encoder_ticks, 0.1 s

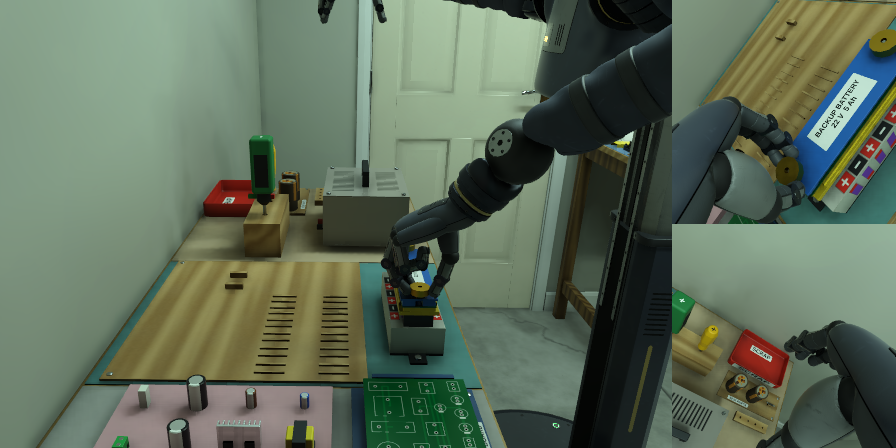R joints 100 47 -71 121 -106 98 -110, 484 -155 437, 0 0 -100, 100 0 0, 96, tips 15 -12 123, 21 106 124, 4 106 125, -13 107 122, -28 104 102. L joints 40 94 -82 123 37 -20 41, 370 370 100, 0 0 -100, -94 35 0, 20, tips 15 -29 125, 24 -64 125, 7 -64 126, -10 -40 59, -21 -39 53. Torso joints 838. Base. Camera 443 1026 430, 6 -93 -35, -100 -6 1
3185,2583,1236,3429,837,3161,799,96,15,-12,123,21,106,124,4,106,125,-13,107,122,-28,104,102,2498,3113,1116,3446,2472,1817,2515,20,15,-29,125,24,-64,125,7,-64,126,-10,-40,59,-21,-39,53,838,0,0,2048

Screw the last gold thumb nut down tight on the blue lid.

3184,2584,1236,3429,837,3160,798,96,15,-12,123,21,106,124,4,106,125,-13,107,122,-28,104,102,2499,3111,1119,3447,2474,1813,2515,5,16,-39,122,23,-60,124,6,-59,124,-10,-42,56,-21,-40,52,838,0,0,2048
